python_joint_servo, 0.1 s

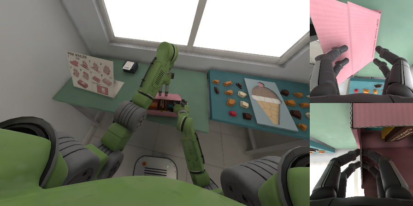R joints -19 -21 10 122 143 63 96, 522 -120 927, 86 0 -52, 1 100 1, 0, tips 19 -7 145, 18 6 145, -18 6 145, -18 -6 146. L joints -24 11 79 25 118 149 -37, 541 -2 1032, 4 0 -100, 100 0 4, 66, tips 19 41 147, 18 -40 147, -18 -41 146, -18 41 147. Torso joints 730. Base. Head 6 58. Camera 100 6 1562, 53 6 -85, 11 -99 0
right.servo_j([-0.333, -0.375, 0.169, 2.123, 2.488, 1.106, 1.670])
right.gripper.move(0.000)
right.move_thumb(0.019, -0.007, 0.145)
right.move_index(0.018, 0.006, 0.145)
right.move_middle(-0.018, 0.006, 0.145)
right.move_ring(-0.018, -0.006, 0.146)
left.servo_j([-0.414, 0.193, 1.380, 0.437, 2.067, 2.597, -0.652])
left.gripper.move(0.066)
left.move_thumb(0.019, 0.041, 0.147)
left.move_index(0.018, -0.040, 0.147)
left.move_middle(-0.018, -0.041, 0.146)
left.move_ring(-0.018, 0.041, 0.147)
torso.move(0.730)
base.move(0.000, 0.000, 0.000)
head.move(0.106, 1.011)

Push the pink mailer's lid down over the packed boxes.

right.servo_j([-0.332, -0.373, 0.167, 2.120, 2.490, 1.100, 1.675])
right.move_thumb(0.019, 0.012, 0.134)
right.move_index(0.018, -0.021, 0.128)
right.move_middle(-0.018, -0.022, 0.127)
right.move_ring(-0.018, 0.020, 0.129)
left.servo_j([-0.413, 0.185, 1.382, 0.436, 2.069, 2.600, -0.654])
left.move_thumb(0.019, 0.042, 0.147)
left.move_index(0.018, -0.041, 0.147)
left.move_ring(-0.018, 0.041, 0.146)
